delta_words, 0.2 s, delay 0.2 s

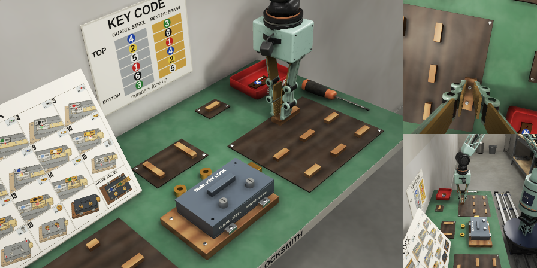R 150 707 1065, 0 100 1, -71 0 70, 17. Base. Camera 750, -5 59 81, 100 8 0

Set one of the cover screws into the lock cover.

R right 1 tipaway 0 close 17 B500500500
